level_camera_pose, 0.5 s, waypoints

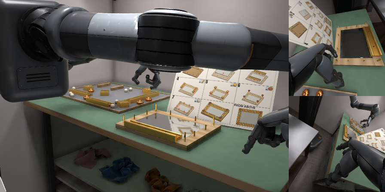R 293 290 590, -2 100 0, -62 -1 78, 71, tips 17 -13 122, 29 105 124, 6 43 75, -13 40 67. L 3 264 1203, -32 92 -24, -93 -26 24, 34, tips 17 -12 110, 27 -80 112, 6 -44 75, -13 -40 67. Base. Camera 393, 0 25 97, 100 -1 0
R573572398498600500438499578071t500500500i500500500m500500500r500500500 L501566551468592476407474524034t500500500i500500500m500500500r500500500 B500500500

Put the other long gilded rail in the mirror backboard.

R573572398498600500438499578070 L506564560478581445408464484034i501500500m500500499
